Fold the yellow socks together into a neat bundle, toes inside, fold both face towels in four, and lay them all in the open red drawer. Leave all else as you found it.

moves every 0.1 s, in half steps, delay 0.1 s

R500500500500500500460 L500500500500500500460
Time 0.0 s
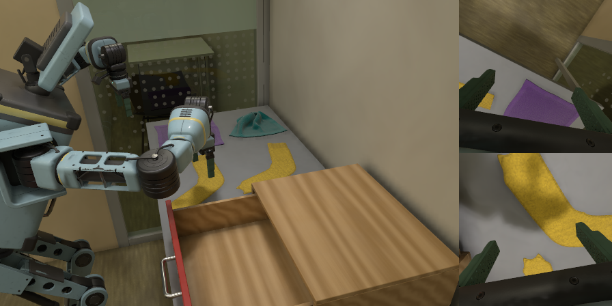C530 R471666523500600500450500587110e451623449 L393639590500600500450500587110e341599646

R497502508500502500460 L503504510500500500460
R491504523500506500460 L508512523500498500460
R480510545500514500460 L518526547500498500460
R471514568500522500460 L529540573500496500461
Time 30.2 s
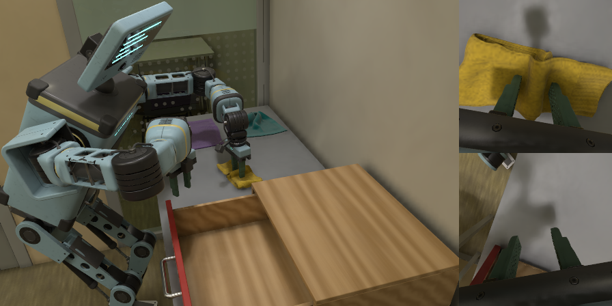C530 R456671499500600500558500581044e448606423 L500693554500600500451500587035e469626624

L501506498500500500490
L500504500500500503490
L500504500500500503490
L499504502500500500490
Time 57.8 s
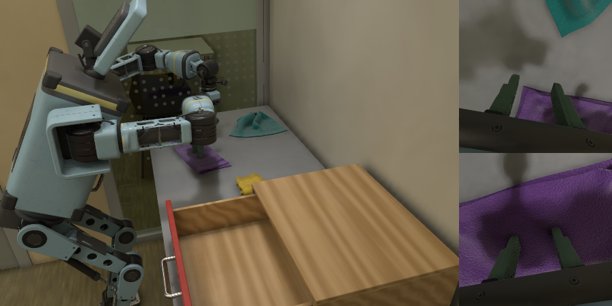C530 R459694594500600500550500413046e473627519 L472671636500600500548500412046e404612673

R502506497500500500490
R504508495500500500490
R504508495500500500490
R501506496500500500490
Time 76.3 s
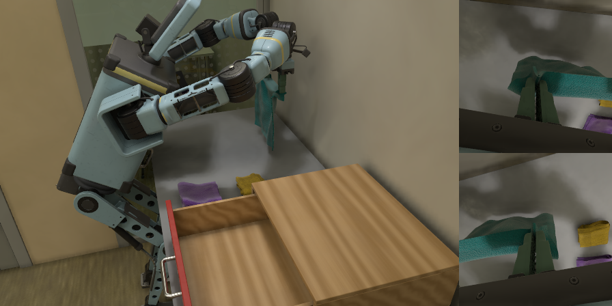C530 R543627590499600501525501403004e502595528 L532626631500600499511499401004e473590678

hold
hold
hold
hold
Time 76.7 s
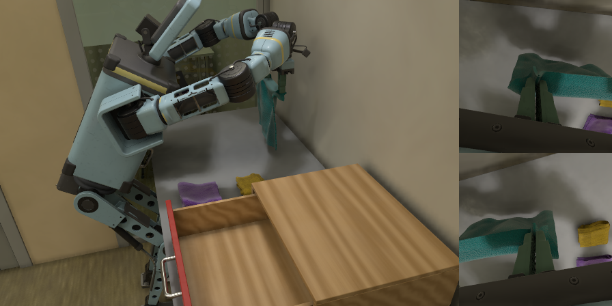C530 R543627590499600501525501403004e502595528 L532626631500600499511499401004e473590678

hold
hold
R491506496498500499500 L490508500
R480516493 L480516498
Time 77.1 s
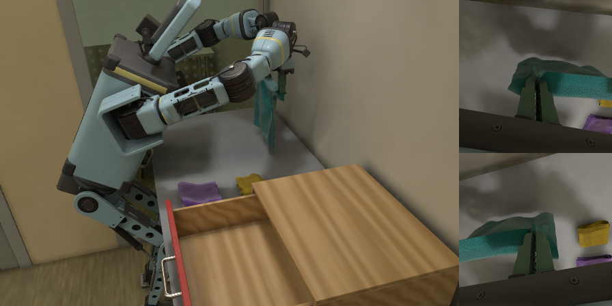C530 R543627590499600501525501403004e502595528 L532626631500600499511499401004e473590679

R467528488 L467528494503500500500
R452536485498500499500 L455536490
R441538482 L445540490
R435536480 L438538487
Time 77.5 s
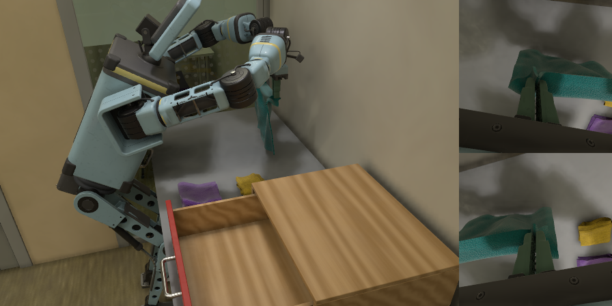C530 R535634588501600500525500403004e503599519 L524633629500600500511500401004e471592685

R432532481 L435534485
R431532480 L433532483
R432534481 L435532485
R434538482e496514468 L436536486
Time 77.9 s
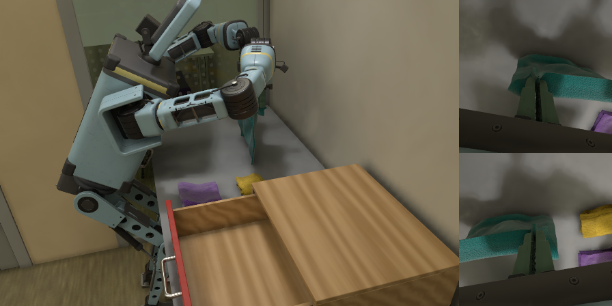C530 R522640585501600500525500403004e503602512 L512639626500600500511500401004e469594690

R437542481e495510469 L439542485
R439546483 L441546487
R441546482 L443546486e496506509
R441550482 L443550486
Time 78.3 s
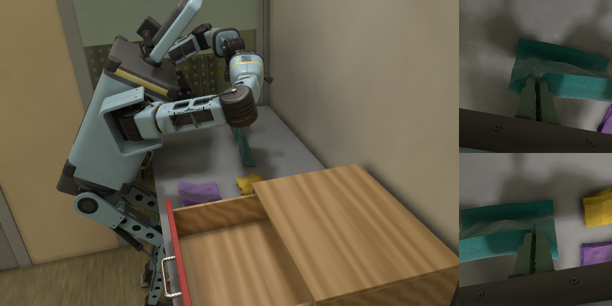C530 R508650581501600500525500403004e502607504 L497649622500600500511500401004e467598694

R441550482 L443548486
R441550482 L443548486
R443548483499500502500 L445548487
R447544484e499512492 L449544488
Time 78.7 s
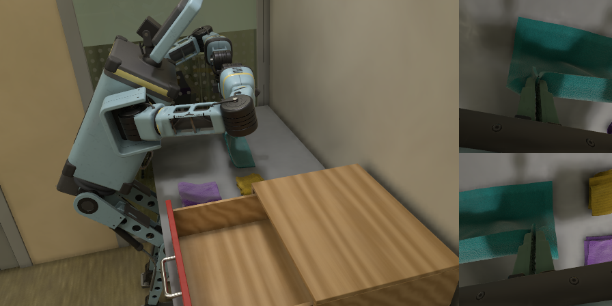C530 R496661578501600500525500403004e502612501 L485660619500600501512501401004e468601695

R459534488e499508494 L463534490
R474520491 L475522494
R485510494 L487510498
hold
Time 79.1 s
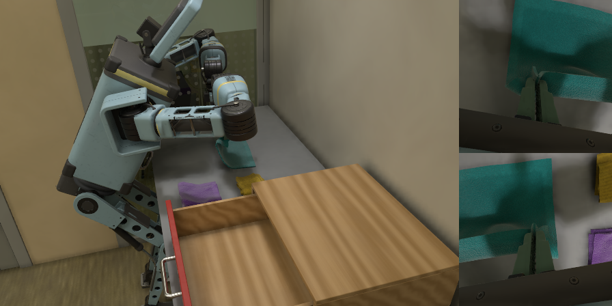C530 R489667576501600500525500403004e502613500 L478666618500600501512501401004e469603694

R497502498
hold
hold
hold
R488500496 L488500499
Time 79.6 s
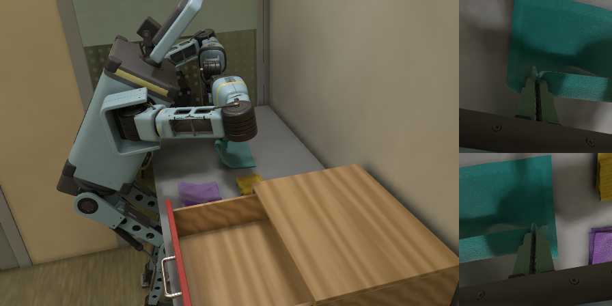C530 R488667576501600500525500403004e502613500 L478666618500600500512500401004e469603694

R477500494 L480502498
R472502494 L475502497
R476506495499502502500 L481504499500502500500
R501512498499504502500 L508510503500504500500
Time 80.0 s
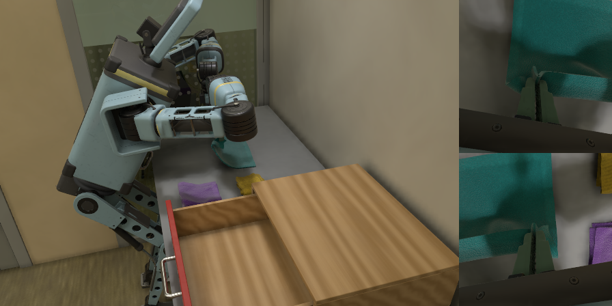C530 R484668575501600500525500403004e502614500 L473667617500600500511500401004e469603694

R529516504499504502500 L539516508500504500500e500510503
R549522508500504500500 L558522512500506500500e500510503
R555526510500506500500 L564526514500506500500e502518504
R553532509500506500500 L562532513500506500500
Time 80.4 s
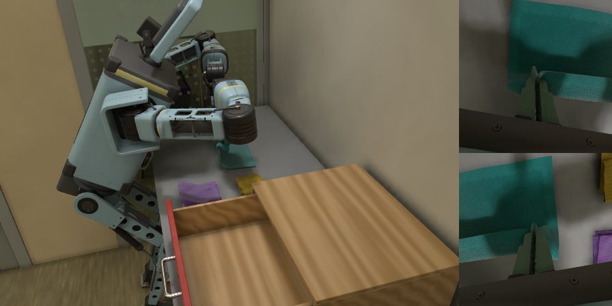C530 R491671577500600500522500402004e503616500 L482670619500600500508500400004e469605694

R551538508498504499500 L559540513
R549542508498504499500 L557544514501504498500
R544546507500504500500 L552546513501506498500
R538546505501504498500e501518506 L545546510
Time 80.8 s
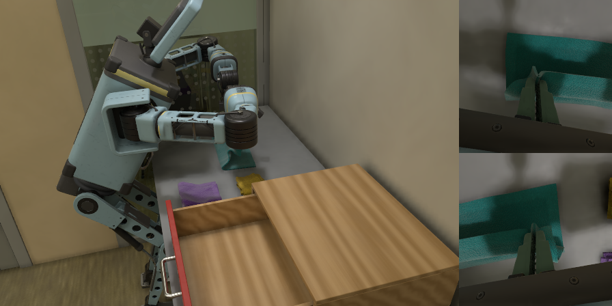C530 R503681579499600500518500402004e503622502 L496680621500600500504500400004e471613694

R532544503 L536544509501504498500
R525542503500502500500 L529542508
R520540502500504500500 L524540508
R514528501 L520530507500502500500
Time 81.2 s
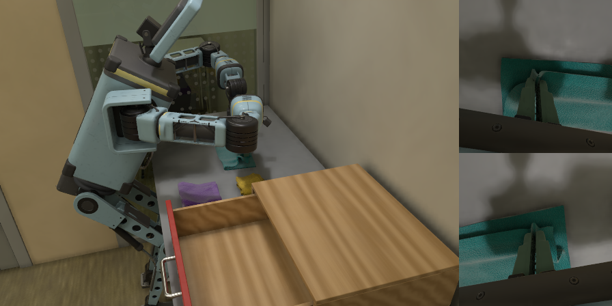C530 R509690580500600500516500401004e504627503 L503689622500600500503500400004e472618692

R508518499 L512520504
R504508498 L506510502503502500500
hold
hold
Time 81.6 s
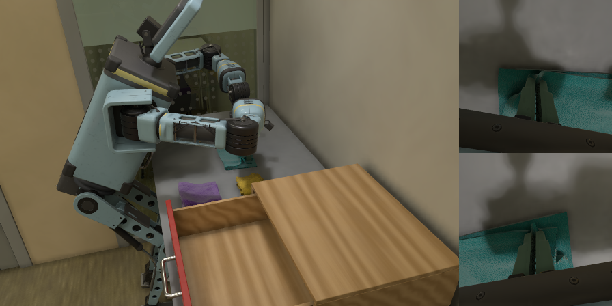C530 R511692580500600500516500401004e504628504 L504691622500600500502500400004e473619691

hold
R500500497499500502540 L501500506500502500540
R501500496499500502540 L503498507500502500540
R502498494498500499538 L503498510500500500540
R505496494 L504498508
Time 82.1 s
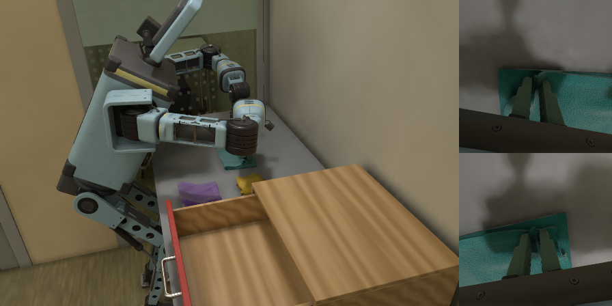C530 R511692580500600500516500401028e504628503 L504691623500600500502500400027e472619692

R506496492 L503496510
R506494492 L503494510
R507484490 L505484511
R508472489500502500500 L505474514
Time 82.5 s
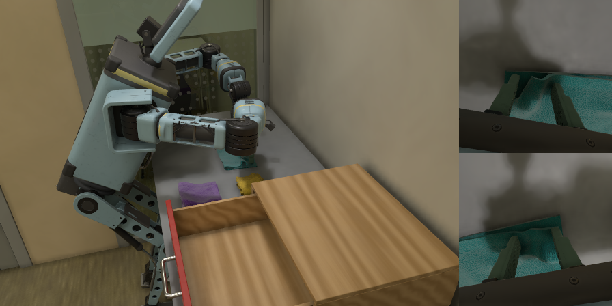C530 R512691578500600499516499401046e503627502 L505690626500600500502500400046e471618694

R508462489500510500500 L507460517
R503458492500524500500 L510454517
R495468504499548502500e502480501 L516462512e494474501
R488484513499570502500e503486512 L520474510
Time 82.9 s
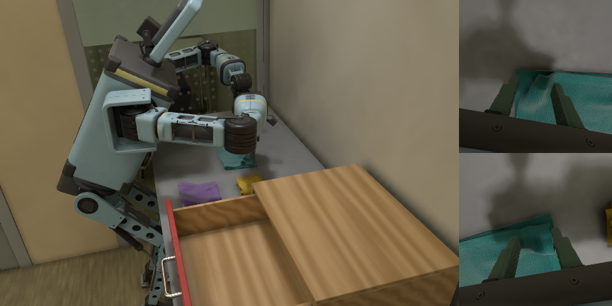C530 R513683576500600500502500400046e503623500 L507681629500600500502500400046e470614696

R482498521500588500500e506498519 L523484506
R480504525500596500500e506502519 L525488506
R478506526499600502500e507504525 L525492503
R480502528499600502500e506504526 L525488503
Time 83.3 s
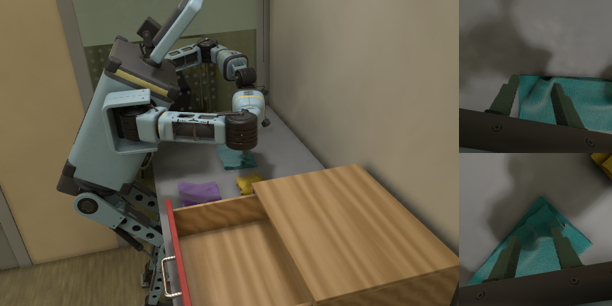C530 R509682581500600500440500420046e504622505 L512678630500600500502500400046e470612695

R478506526499600502500e505506524 L524492505
R478504526500602500500e505504521 L526490504
R476506527500600500500e504506528 L525492503
R478506526500600500500e504506525 L525492503
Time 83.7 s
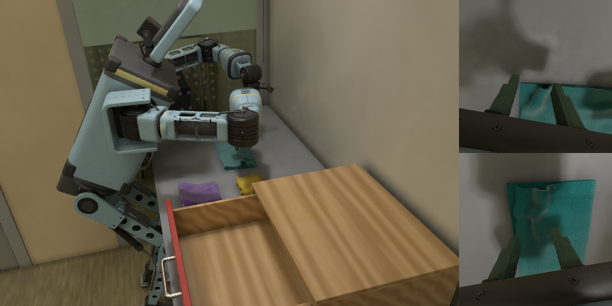C530 R505683587499600500401499484046e505624510 L518676631500600500502500400046e472612693

R478506526499600502500e504504525 L525492503
R478506526499600502500 L524492505
R478504526500600500500 L524490505
R480504525500600500500 L524490505
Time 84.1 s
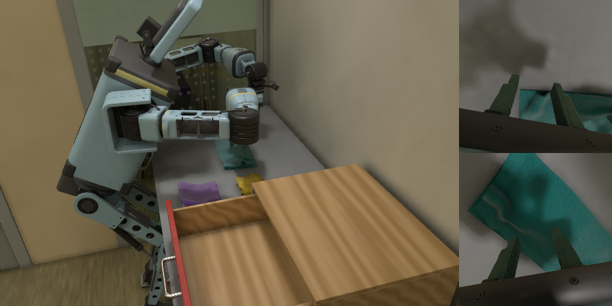C530 R500685593500600501417499556046e506625516 L523674632500600499502500400046e473611690

R480504525500596500500 L525490503
R481504523499590502500e502500528 L522492504
R485502517499568502500e501498523 L518494503
R491500513500544500500 L512496501
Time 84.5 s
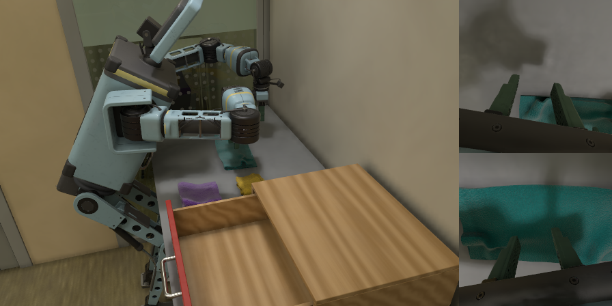C530 R496685598500600501471499596046e506626521 L528672633500600500502500400046e474611688

R495502506500522500500
L500500500
hold
hold
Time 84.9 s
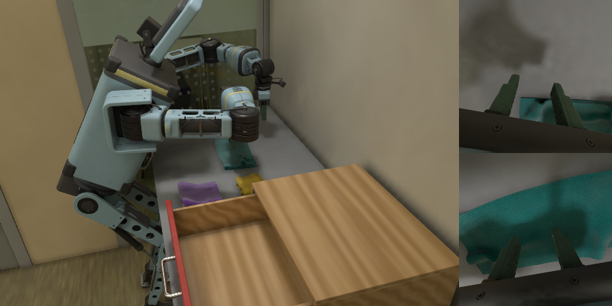C530 R495686599500600500485500599046e506627522 L529671633500600500502500400046e474611688

R500502500
R504518501500496500500
R508536503500494500500
R508538503500494500500
R503530502
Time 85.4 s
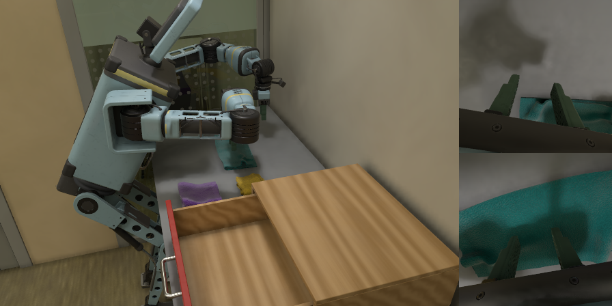C530 R496691599500600500482500598046e506630523 L529671633500600500502500400046e474611688

R502518501
R500512500
R500508500
hold
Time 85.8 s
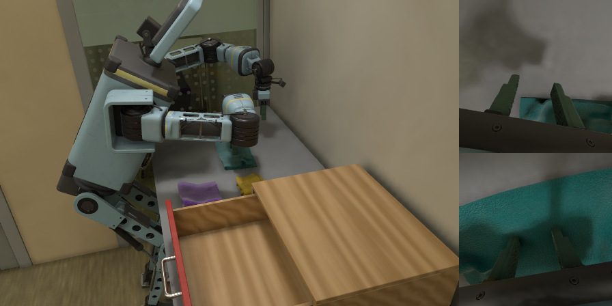C530 R496694600500600500481500598046e506631523 L529671633500600500502500400046e474611688

hold
R500508500
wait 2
R501506498500500500490
R500506497500500500490
R501508496500500500490
R499508494500500500490
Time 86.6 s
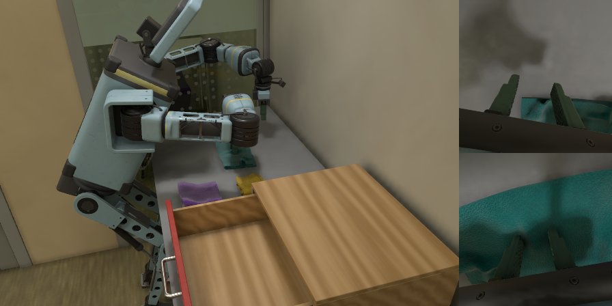C530 R496694599500600501481499598031e506631523 L529671633500600500502500400046e474611688

R499506494500500500490
R501506496500500500490
R501508496499500502490
R502506494497500500491
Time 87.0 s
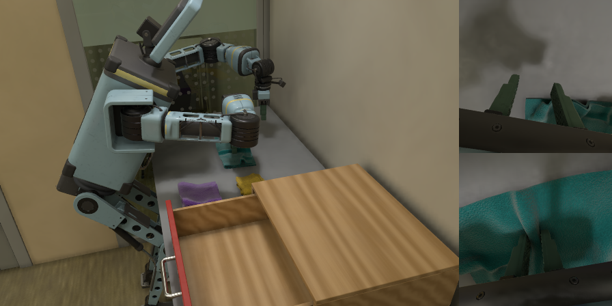C530 R496694599500600501481499598014e506632522 L529671633500600500502500400046e474611688

R501504496498500499493
R500504497500500500494
R500504497500500500494
R500504497500500500494
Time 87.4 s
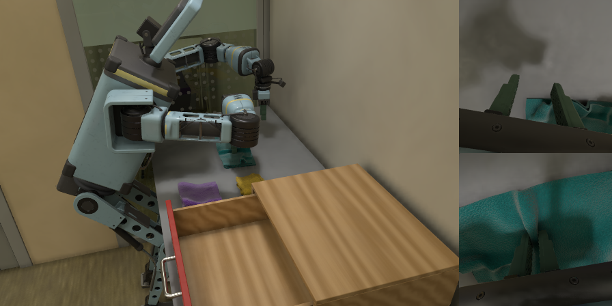C530 R496694598501600501481499598011e506631522 L529671633500600500502500400046e474611688

hold
hold
R501488496
R505468494
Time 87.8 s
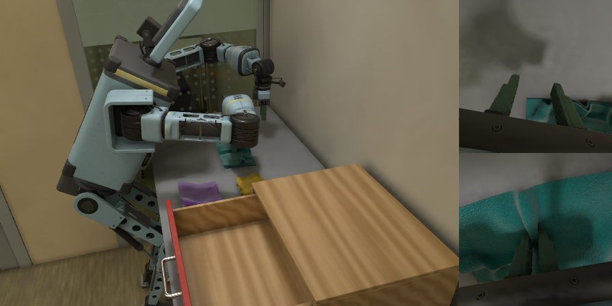C530 R496693598501600501481499598011e506631521 L529671633500600500502500400046e474611688

R507440490499500502500
R508418489
R509406487499502502500e501444486
R511404485
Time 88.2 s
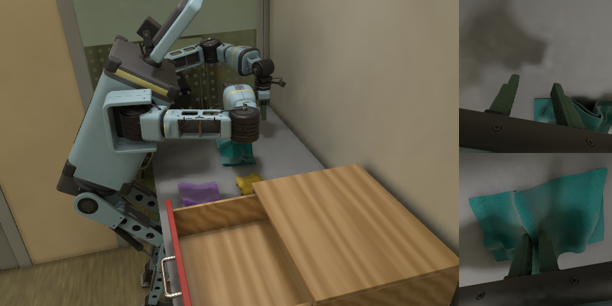C530 R498676596500600500481500598011e506622518 L529671633500600500502500400046e474611688

R516408477
R525418466497500500500
R535430451
R543440440
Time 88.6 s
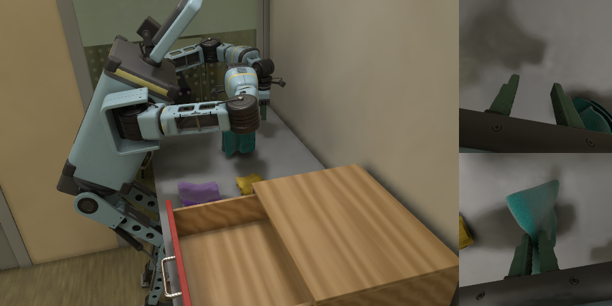C530 R503658588500600499482501598011e505613512 L529671633500600500502500400046e474611688

R549446432
R552450429e482476440 Le499500502
R550450428
R550448428
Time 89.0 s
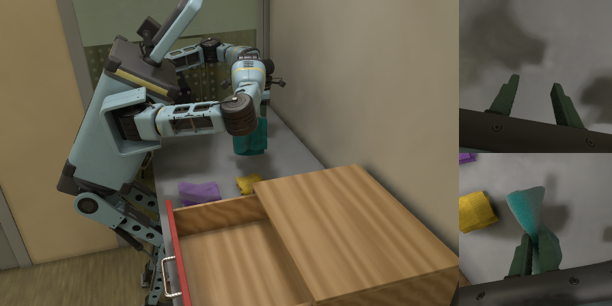C530 R514647573499600499482500598011e501608499 L529671633500600500502500400046e474611688

R549448429e475466452
R550450430e473460456
R548450434e471456462
R545456438e475466470
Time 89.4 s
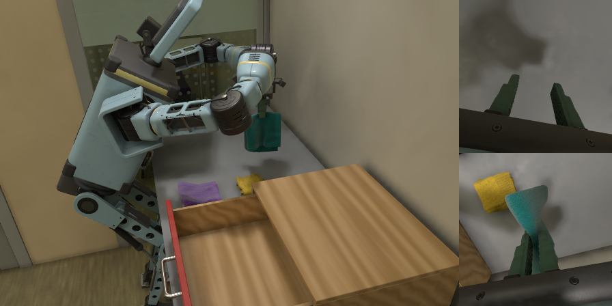C530 R525635557499600499482500598011e496600489 L529671633500600500502500400046e474611688

R534466453
R522480469
R511490485
hold
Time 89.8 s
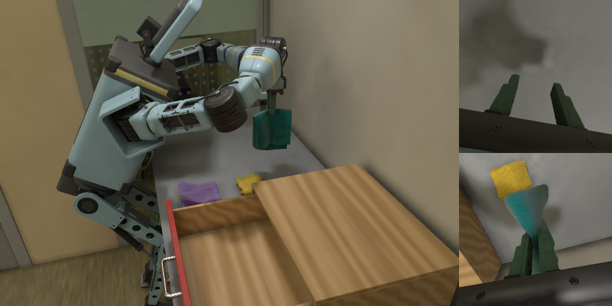C530 R530630550499600499482501598011e493598486 L529671633500600500502500400046e474611688

hold
hold
hold
hold
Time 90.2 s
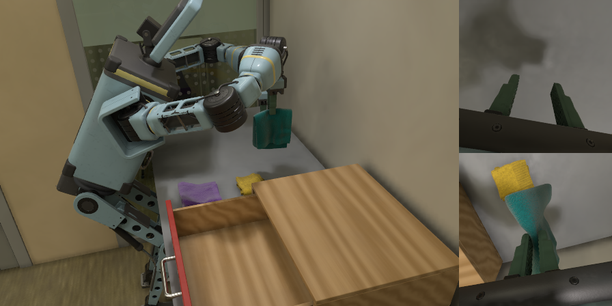C530 R530630550499600499482501598011e493598486 L529671633500600500502500400046e474611688

hold
hold
hold
hold
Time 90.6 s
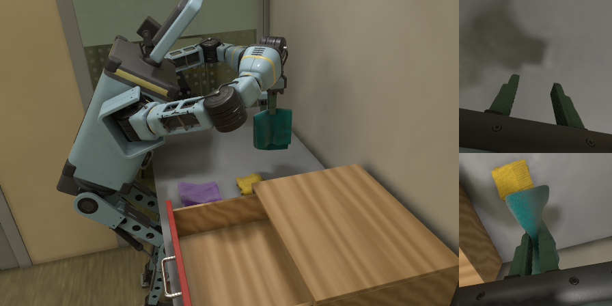C530 R530630550499600499482501598011e493598486 L529671633500600500502500400046e474611688

hold
hold
B499499500
B497497501
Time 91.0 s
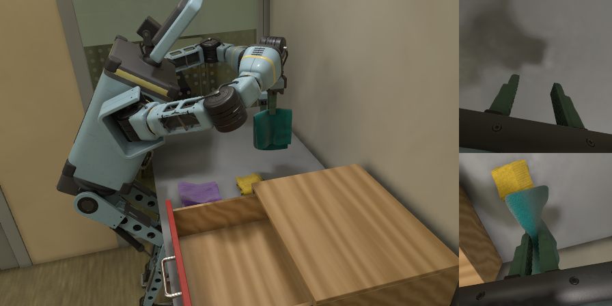C530 R530630550499600499482501598011e493598486 L529671633500600500502500400046e474611688

B492492502
B486487503
R498498496 B481482504
B476477505
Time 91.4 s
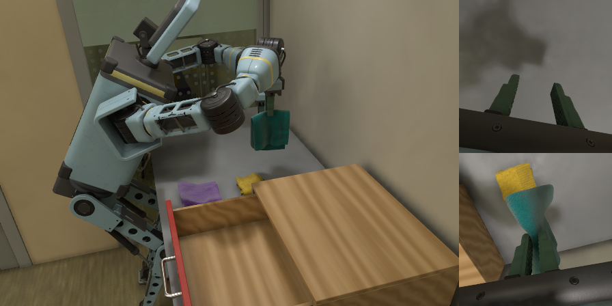C530 R526630545499600499481501598011e490598481 L524672628500600499503499400046e469611682

B472473506
B469470507
B467467507
B465465508
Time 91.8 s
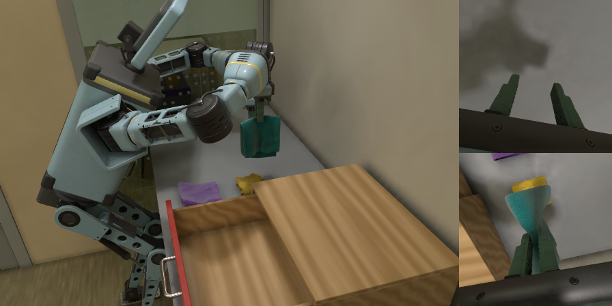C530 R516630533499600499479501598011e481598468 L512671615500600499505499400046e456611669

B463464508
B462463508
B463464508
B464465508
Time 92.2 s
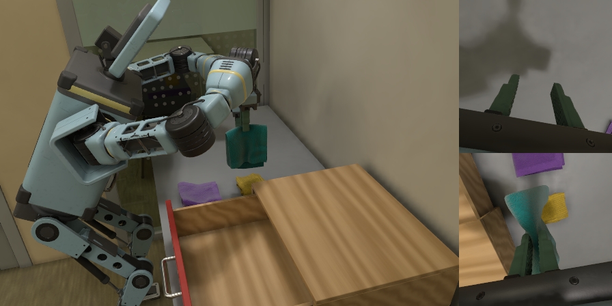C530 R504630517499600499477501597011e470598452 L498671599500600500507500400046e441611652

B466467508
B469469507
B472472506
B475476505
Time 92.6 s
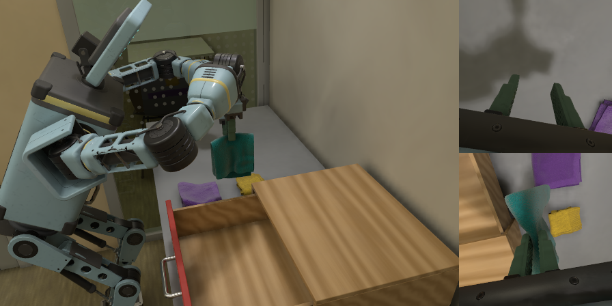C530 R494630503499600499474501597011e462598437 L486671586500600500509500400046e428611637

B480481504
B485486503
B491491502
B496496501
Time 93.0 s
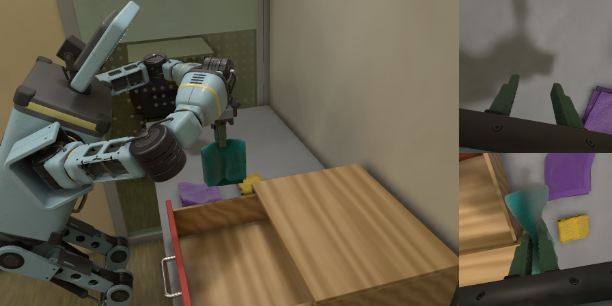C530 R489630496500600499474501596011e458598430 L480671579500600500510500401046e421611629

hold
hold
hold
hold
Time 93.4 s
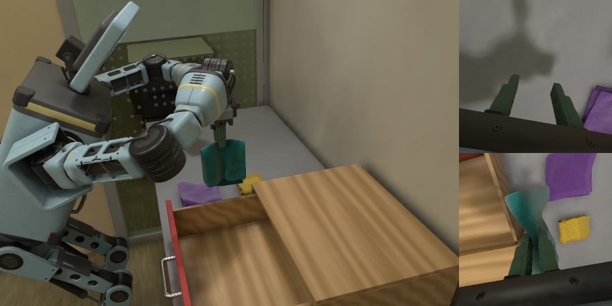C530 R489630497499600499473501596011e458598430 L480671579500600500510500401046e421611629

hold
hold
hold
hold
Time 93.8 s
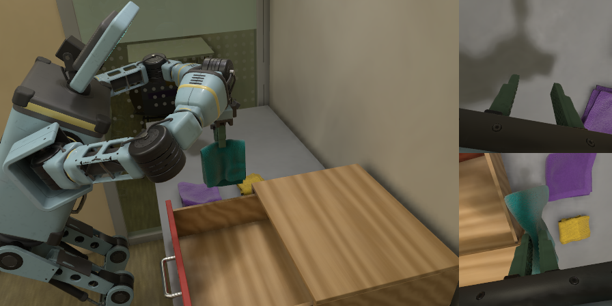C530 R489630496499600499473501596011e458598430 L480671579500600500510500401046e421611629

hold
hold
hold
hold
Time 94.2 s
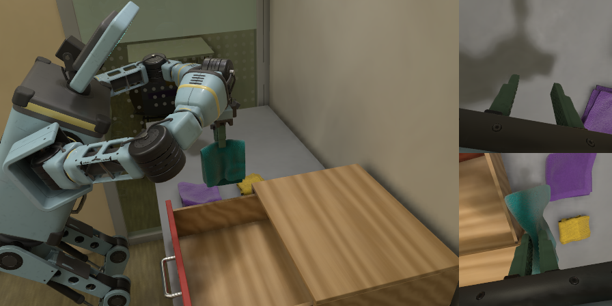C530 R489630496499600499473501596011e458598430 L480671579500600500510500401046e421611629

hold
R501500498
R503500485e492494487
R509502467e484490474
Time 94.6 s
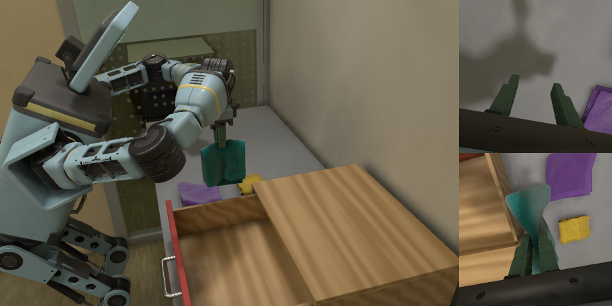C530 R489630495499600499474501596011e457598429 L480671579500600500510500401046e421611629

R516502437e477498456
R522504415501502498500e474510444
R526510406e470518439
R525518407e473524446
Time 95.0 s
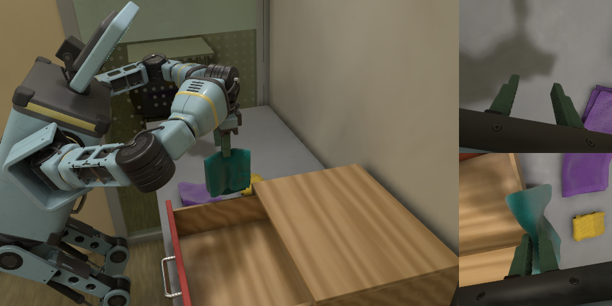C530 R494631479500600500474500597011e451599418 L480671579500600500510500401046e421611629

R521534419500500500500e475528452
R518546434e478530459
R515558445e480528466
R514564451
